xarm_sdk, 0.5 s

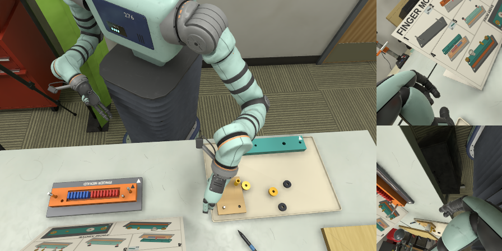R 307 -18 133, 43 87 25, -21 36 -91, 81, tips 13 -10 103, 18 89 104, 3 90 105. L 392 442 147, 1 0 -100, -98 -20 -1, 11, tips 15 -23 90, 14 -57 92, 5 -36 62. Base. Camera 550 440 792, -45 -21 -87, -47 88 3
right.set_servo_cartesian([307.1, -18.2, 133.5, -74.9, 19.6, -21.4])
right.set_gripper_position(850)
right.move_thumb(12.6, -10.3, 103.3)
right.move_index(17.8, 89.0, 104.3)
right.move_middle(3.4, 89.6, 105.3)
left.set_servo_cartesian([392.5, 442.3, 146.6, -179.4, -0.2, -78.4])
left.set_gripper_position(119)
left.move_thumb(14.8, -22.5, 90.2)
left.move_index(14.2, -56.6, 91.7)
left.move_middle(5.2, -36.1, 62.0)
base.move(0.0, 0.0, 0.0)

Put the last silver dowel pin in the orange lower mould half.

right.set_servo_cartesian([307.1, -18.1, 133.5, -74.9, 19.6, -21.4])
left.set_servo_cartesian([367.4, 500.9, 82.2, -180.2, 0.0, -86.1])
left.move_thumb(14.3, -21.8, 90.2)
left.move_index(14.0, -56.4, 90.9)
left.move_middle(5.2, -36.3, 61.5)
base.move(0.2, 0.0, 0.0)
